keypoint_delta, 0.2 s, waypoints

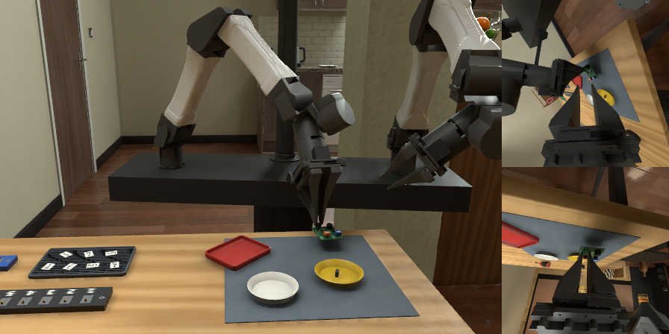R 131 335 783, 12 75 -65, 98 1 19, 9. L 258 251 772, -74 66 13, 59 72 -36, 22. Camera 379, 0 28 96, 100 0 0

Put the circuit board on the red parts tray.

R501496500510500501492500498 L500500500500500500500500500
